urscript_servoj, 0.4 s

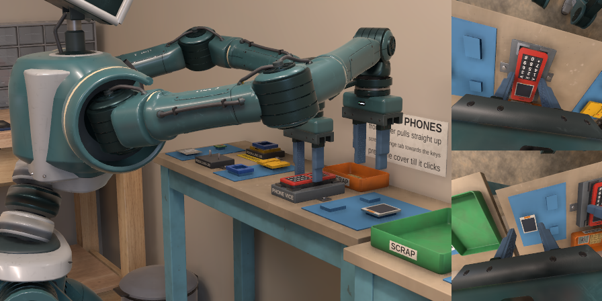R joints 108 53 -96 88 -79 99 -154, 492 -310 114, 0 0 -100, -15 99 0, 46. L joints 106 -10 -106 62 113 -81 77, 472 -112 45, 1 -1 -100, -16 99 -1, 49. Torso joints 286. Base. Camera -262 -1448 440, 37 90 -22, 92 -38 -2
servoj([1.8844, 0.9308, -1.6728, 1.5422, -1.3833, 1.7296, -2.6794]) # right
rq_move(148) # right
servoj([1.8491, -0.1707, -1.8514, 1.0819, 1.9653, -1.4147, 1.3417]) # left
rq_move(142) # left
set_torso([0.286])
set_base([0.000, 0.000, 0.0000])

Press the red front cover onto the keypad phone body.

servoj([1.8863, 0.9308, -1.6720, 1.5420, -1.3823, 1.7318, -2.6791]) # right
servoj([1.8525, -0.1692, -1.8429, 1.0831, 1.9663, -1.4266, 1.3432]) # left
rq_move(159) # left
set_base([0.000, 0.000, -0.0001])
